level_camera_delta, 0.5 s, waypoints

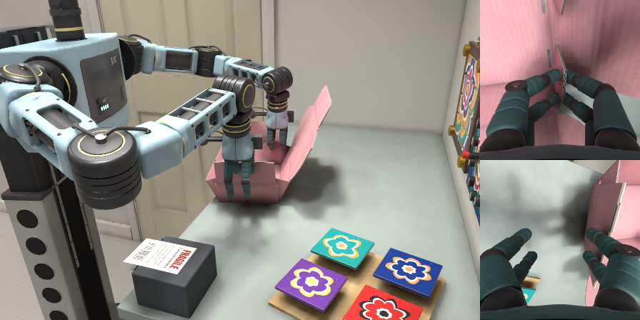R -16 394 780, 2 98 21, 13 -21 97, 70, tips 19 -45 131, 19 42 132, -19 42 132, -19 -42 132. L 98 449 1117, 2 98 19, 20 -19 96, 0, tips 19 8 128, 19 -6 128, -19 -7 128, -19 7 128. Base. Camera 517, -2 40 91, 100 5 0

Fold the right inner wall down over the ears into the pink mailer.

R503501520510500499504t500500500i500503499m500506499r500497499 L477510501480495465500t500484491i500523486m500528481r500472480 B500500500
